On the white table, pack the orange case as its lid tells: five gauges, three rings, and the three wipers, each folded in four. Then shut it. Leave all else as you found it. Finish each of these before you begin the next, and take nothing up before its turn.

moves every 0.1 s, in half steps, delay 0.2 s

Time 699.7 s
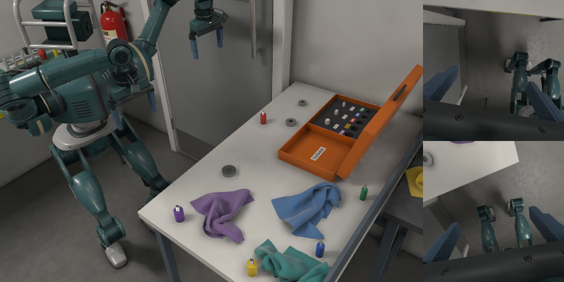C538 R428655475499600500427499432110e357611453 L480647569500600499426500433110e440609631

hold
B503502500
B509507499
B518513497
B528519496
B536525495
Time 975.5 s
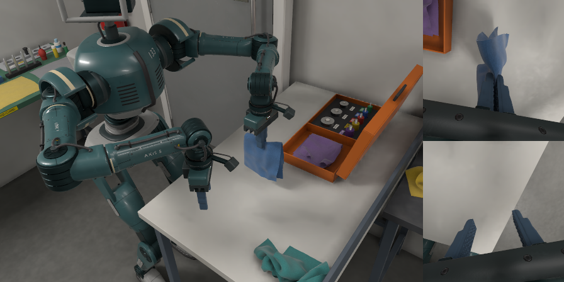C538 R479684419500600500492500400060e408626393 L523681469500600500436501423003e530635543

L562514508e501498511
L559518510
L560518512
L558520513
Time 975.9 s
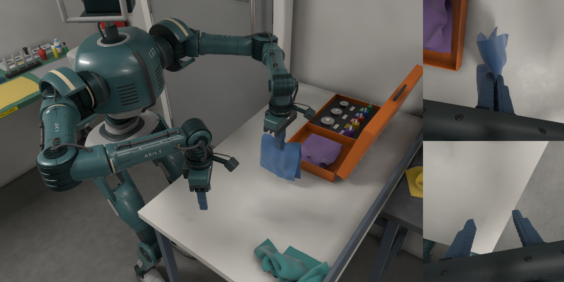C538 R479684419500600500492500400060e408626393 L537684470500600500437500422003e530635545

L544516509
L529510507
L515504503
hold
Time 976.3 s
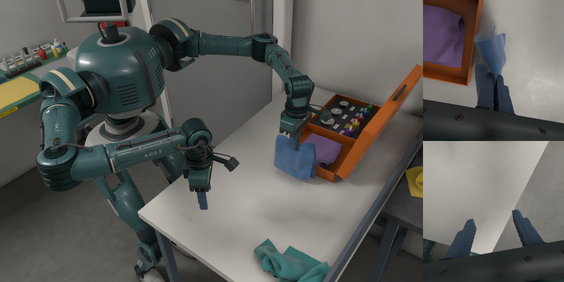C538 R479684419500600500492500400060e408626393 L548688473500600500437500422003e530636546

hold
hold
hold
hold
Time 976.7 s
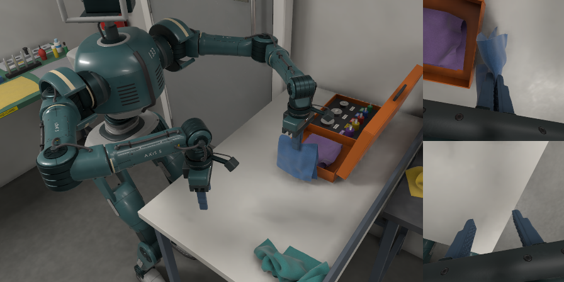C538 R479684419500600500492500400060e408626393 L549688473500600500437500422003e530636546

L504504507498500501500
L510508513497500502500
L517512518495500503500
L519514521494500506500
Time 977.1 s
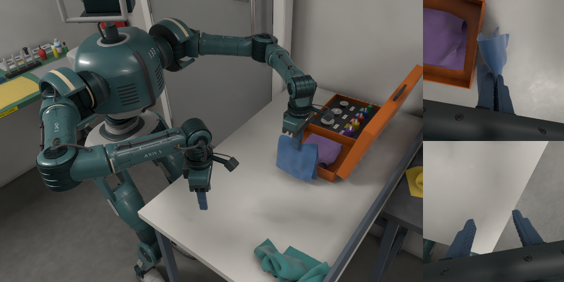C538 R479684419500600500492500400060e408626393 L550689474500600500437500422003e530636546

L521514525492500507500
L521514525494500506500
L520516523494500506500
L520516523493500504500
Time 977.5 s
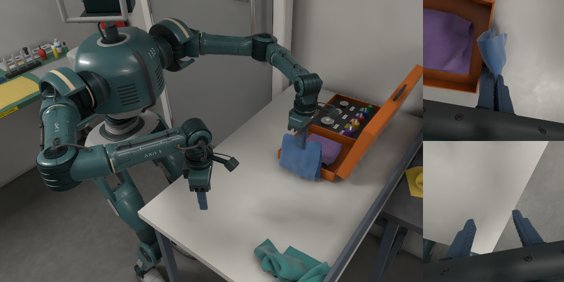C538 R479684419500600500492500400060e408626393 L554692479496600495437493423003e530638552

L521516525493498504500
L520516523494498506500
L520516523494500506500
L520516523492500507500
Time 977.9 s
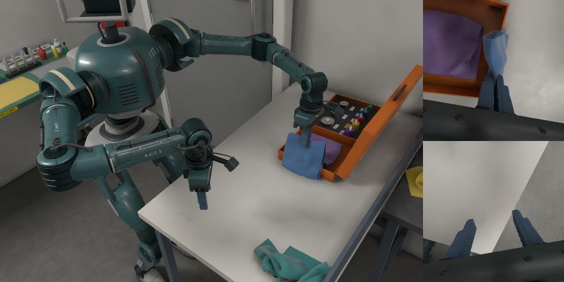C538 R479684419500600500492500400060e408626393 L558695484493599490438487423003e530641557

L520516523492500507500
L519518521492500507500
L519518521491500508500
L519516521491500508500
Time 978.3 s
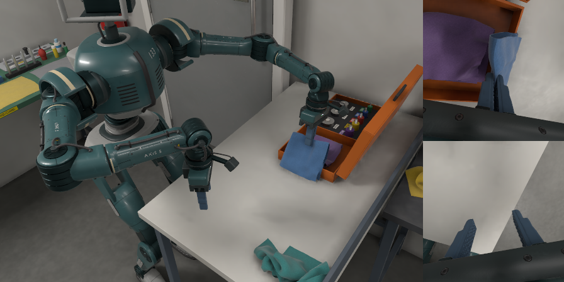C538 R479684419500600500492500400060e408626393 L563699490487598484439479424003e529643562

L518518524492500507500
L520516523491500505500
L520516523493500504500
L521516525497500502500e500500504
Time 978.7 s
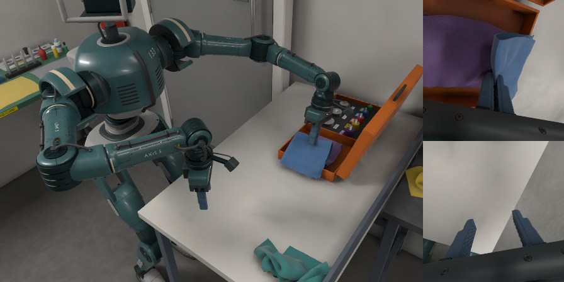C538 R479684419500600500492500400060e408626393 L567703494482596478440472425003e529645564

L519516526498500504500e501498502
L521514525498500504500
L521514525497500502500
L521512525
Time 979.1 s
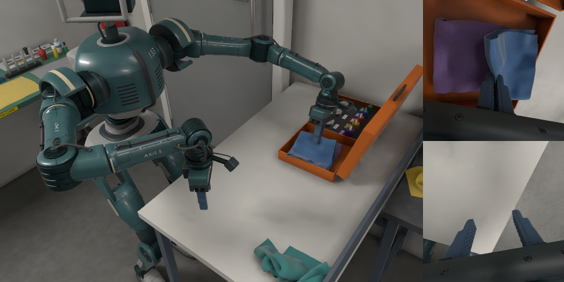C538 R479684419500600500492500400060e408626393 L571706499480595475441467426003e529646565

L520512528498500501500
L519512526
L516510521
L511506512
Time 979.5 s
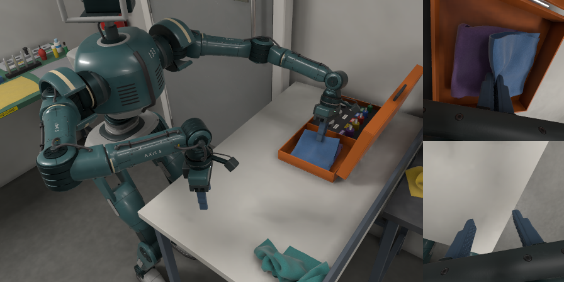C538 R479684419500600500492500400060e408626393 L576709505479594473441465427003e528647565

L506502506
hold
hold
hold
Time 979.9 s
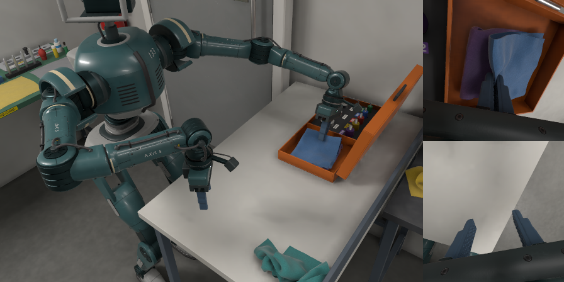C538 R479684419500600500492500400060e408626393 L578710508479594473441465427003e528647564

L501502502
L502506503
L502506503
L503504501
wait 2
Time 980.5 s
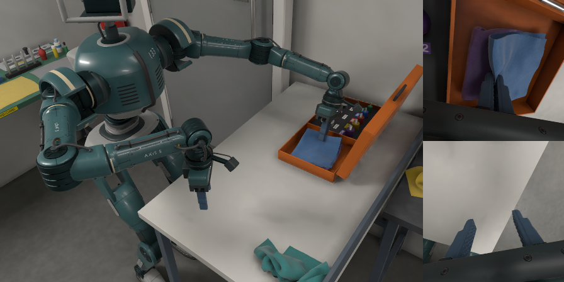C538 R479684419500600500492500400060e408626393 L578711508479594473441466427003e528648564

hold
L500500500500500500523
hold
hold
hold
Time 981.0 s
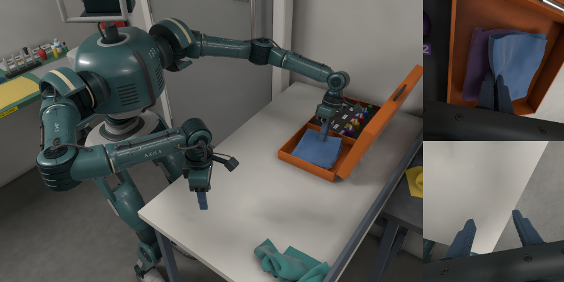C538 R479684419500600500492500400060e408626393 L579711508479594473441466427005e528648564

hold
hold
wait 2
L503486505
L505472509
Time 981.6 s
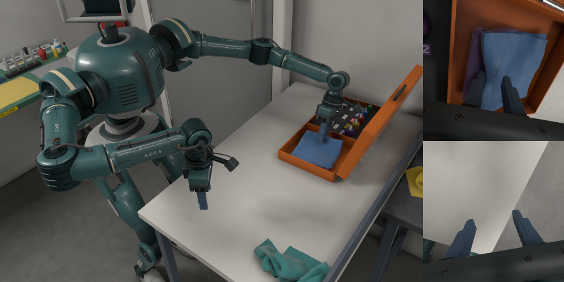C538 R479684419500600500492500400060e408626393 L579711508479594473441466427026e528648564

L509458511
L505450509502500499500
L495448503507500496500
L481452499511500491500
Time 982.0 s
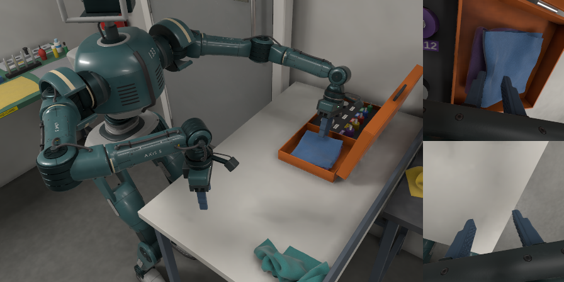C538 R479684419500600500492500400060e408626393 L580706510479594473441466427026e529646565

L472460491514500488500
L465464487518500487500
L463466484518500487500e500476512
L463468484515500487500e503476505
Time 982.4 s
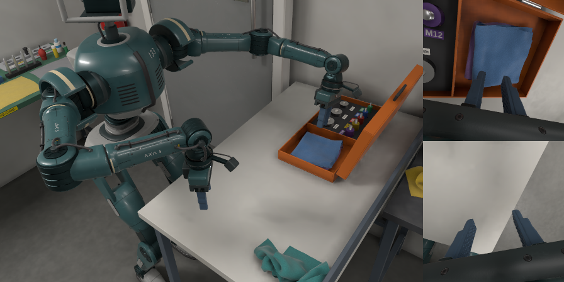C538 R479684419500600500492500400060e408626393 L576695509485597480439475425026e528641571

L462466485516500488500
L464468486516500488500
L473474488513500490500
L482484492508500493500
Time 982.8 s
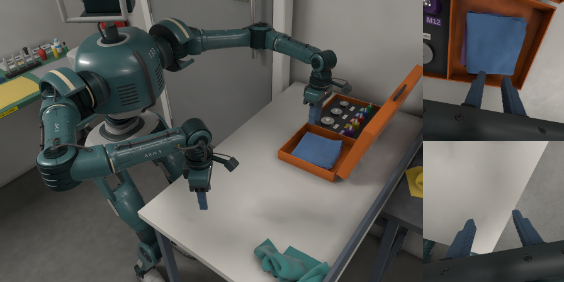C538 R479684419500600500492500400060e408626393 L567687506496600495437493422026e529635572

hold
hold
L500500500
hold
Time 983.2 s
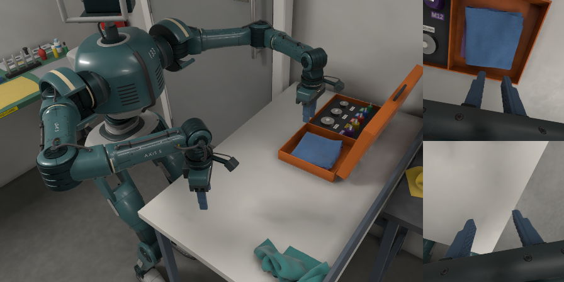C538 R479684419500600500492500400060e408626393 L564684504500600500437500422026e529635571

R500500500500500500492 L497500499502502499526
R505502497 L488500495502510499500
R511504491 L477498488501518502500
R516506488 L467496482499526503500
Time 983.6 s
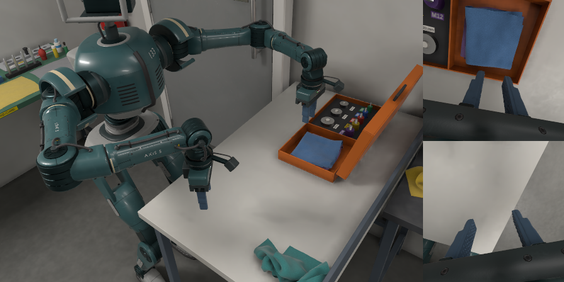C538 R479684419500600500492500400055e408626393 L563684504501600500436501423034e529635571

R520508486 L458494478500532500500
R522508485 L455494477500536500500
R520508486 L457496476500536500500
R520508486 L455496477500534500500
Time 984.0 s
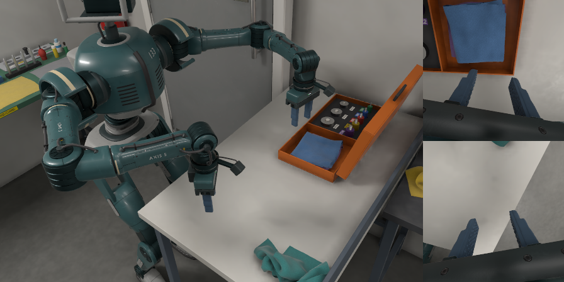C538 R483685416500600500492500400052e410627394 L555683500500600500422500438052e529635570

R522508485 L456494479500534500500
R523506487 L456494479501536502500
R523506487 L455496477501536502500e503494485
R520508486 L457496476500534500500
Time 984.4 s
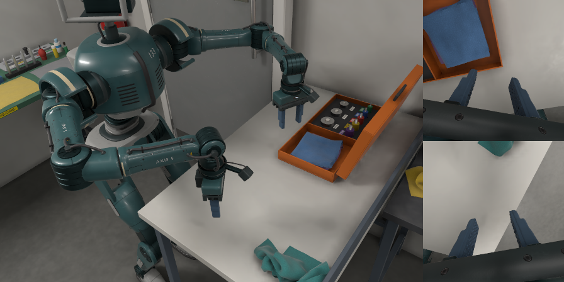C538 R487687413500600500492500400052e414628396 L546682495501600500408501461052e530635568

R520508486 L458494478500534500500
R522508485 L455494477499534503500
R522508485 L455494477499534503500
R520508486 L456496479500534500500
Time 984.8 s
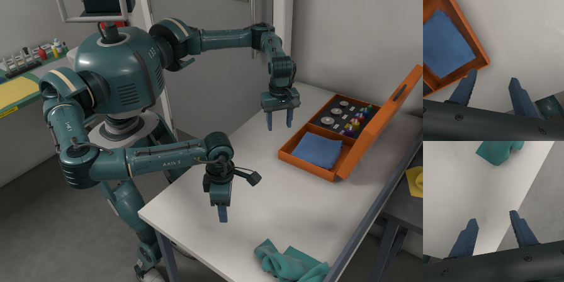C538 R492689410500600500492500400052e417629397 L536681490501600501401501487052e530634565

R520506486 L457494476500534500500
R522506485 L457494476500536500500
R522508485 L458496478500534500500
R516506488 L468496484500526500500
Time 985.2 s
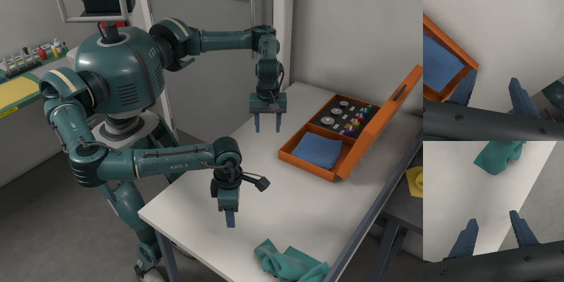C538 R496690407500600500492500400052e421630400 L526679485500600501401500514052e531634560

R510502494 L478498489500516500500
L488498495500508500500
R502500499 L497500499
hold
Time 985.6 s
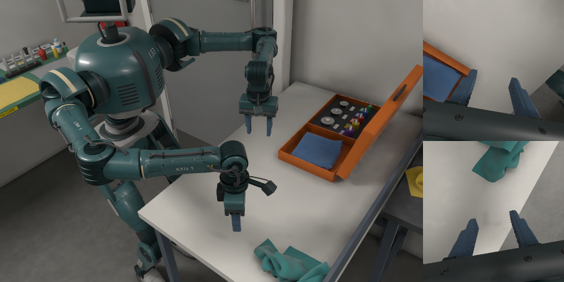C538 R500691405500600500492500400052e425631402 L520679482501600500405501531052e531634555

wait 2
B501500502
B503500507
B506500511
B507500513
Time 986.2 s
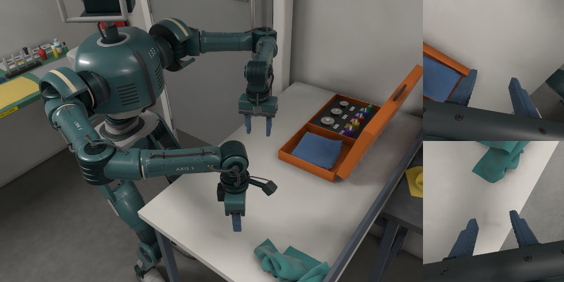C538 R500691405500600500492500400052e425631402 L520679482501600501405501531052e531634555

B507499514
B507499513
B506500511
B503500507
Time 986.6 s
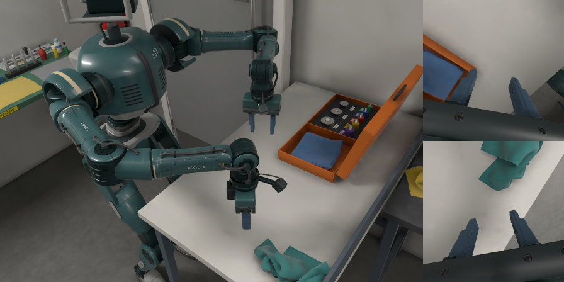C538 R506691407500600500496500400052e432631401 L523679484501600501404500527052e531634558

hold
hold
hold
hold
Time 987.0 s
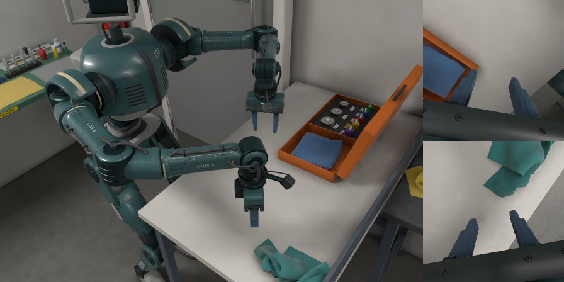C538 R510691408500600500498500400052e436631400 L525679486501600501403500525052e532634560

hold
hold
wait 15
R505512497500504500500
R512528493500506500500
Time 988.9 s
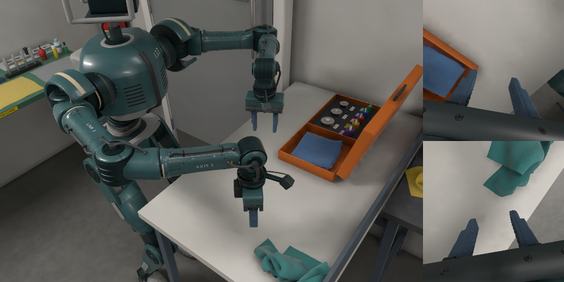C538 R510691408500600500498500400052e435631400 L525679486501600501403500525052e532634560

R517542490500510500500
R521548488500512500500
R523550487500512500500
R522550485500512500500
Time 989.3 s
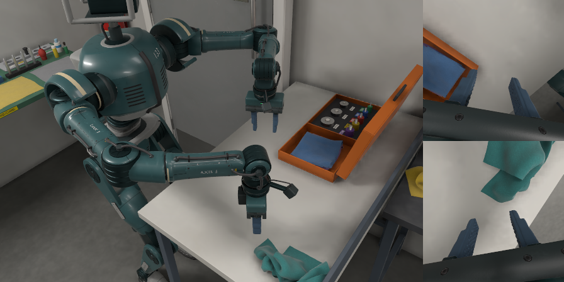C538 R513698406500600500492500400052e438634402 L525679486501600501403500525052e532634560

R517552490499510498500
R512554493499508498500
R509556495
R505554497
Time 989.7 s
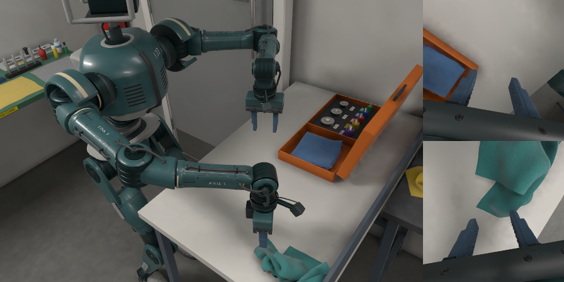C538 R517709404500600500484500401052e443640408 L525679486501600501403501525052e532634560

R502540499
R500526500
R500514500
R500504500
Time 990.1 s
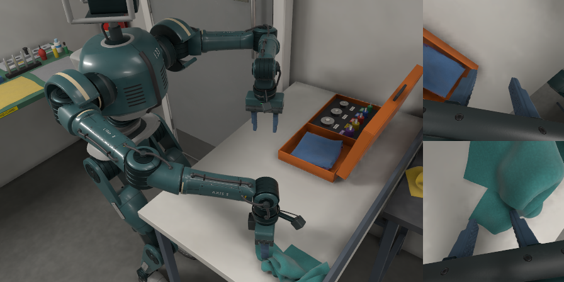C538 R518719403500600500483500401052e445646412 L525679486501600501403500525052e532634560

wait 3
R500502500
R500504500
R500506500
hold
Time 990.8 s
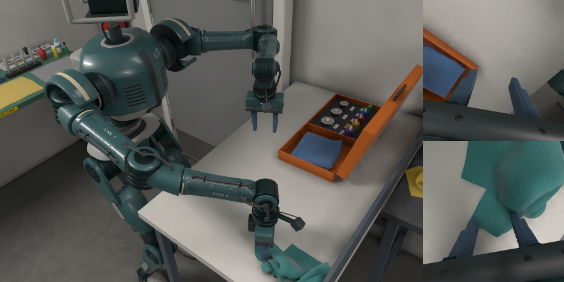C538 R518721403500600500483500401052e445647413 L525679486501600501403500525052e532634560

R498504501
R498506501
hold
hold
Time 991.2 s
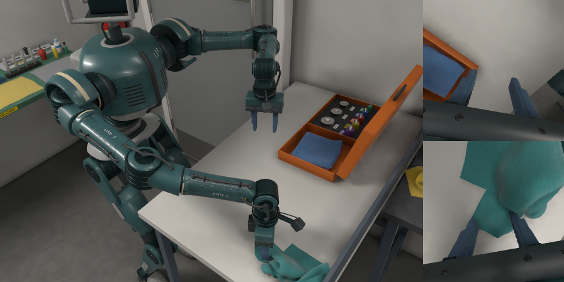C538 R518721403500600500483500401052e445648413 L525679486501600501403501525052e532634560

hold
R500504500501500502490
R500504500501500502490
R498504501502500499490
R499506503502500499490
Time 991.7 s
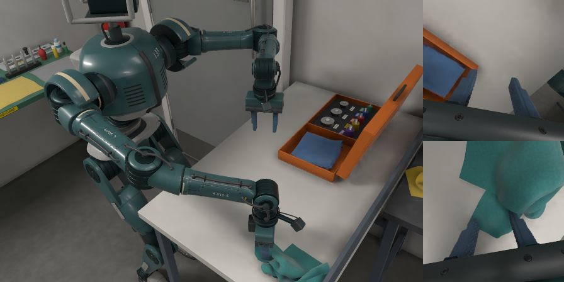C538 R518721403500600499483499401045e446648413 L525679486501600501403501525052e532634560

R498506501501500502490
R499504503501500502490
R498504501502500499490
R498506501502500499490
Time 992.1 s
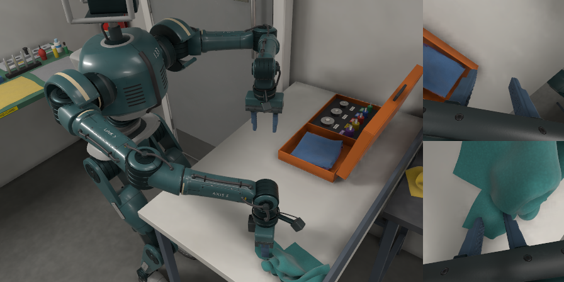C538 R518721403500600499483499401032e446648413 L525679486501600501403501525052e532634560

R500506500501500502490
R499506503501500502490
R499504503502500499494
R498506501502500499494
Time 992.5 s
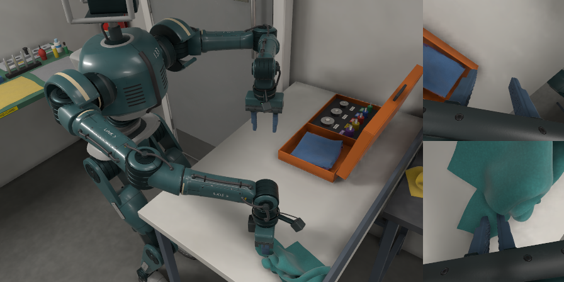C538 R518721403500600499483499401012e446648413 L525679486501600501403501525052e532634560

hold
R499504503
hold
hold
hold
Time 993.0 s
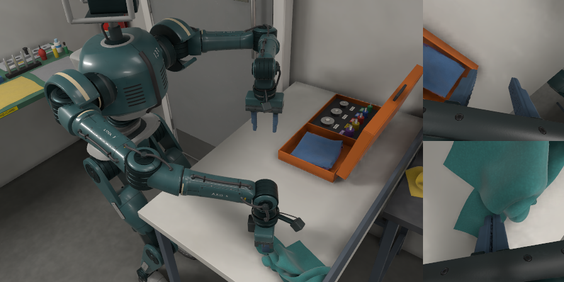C538 R518721403501600500483500401001e445648413 L525679486501600501403501525052e532634560

hold
R500506500
hold
R499506503
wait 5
R498504501
hold
hold
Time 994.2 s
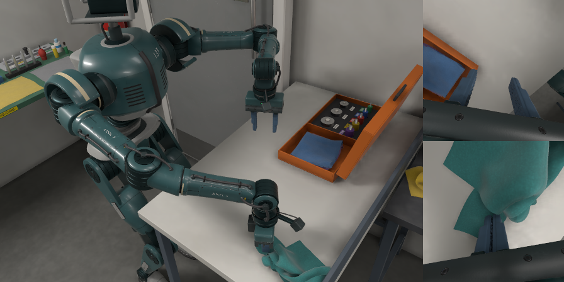C538 R518721403501600500483500401001e445648413 L525679486501600501403501525052e532634560

R501506502
hold
hold
R498506501
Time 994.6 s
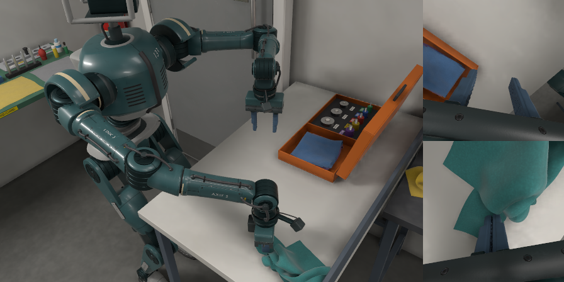C538 R518721403501600500483500401001e445648413 L525679486501600501403501525052e532634560

hold
hold
R498504501
hold
hold
R500506500
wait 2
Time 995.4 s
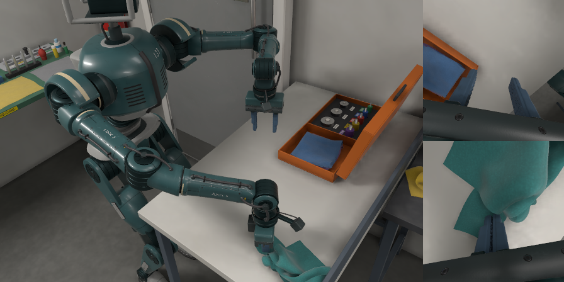C538 R518721403501600500483500401001e445648413 L525679486501600501403501525052e532634560

R498506501
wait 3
R498504501
hold
hold
R500506500
hold
hold
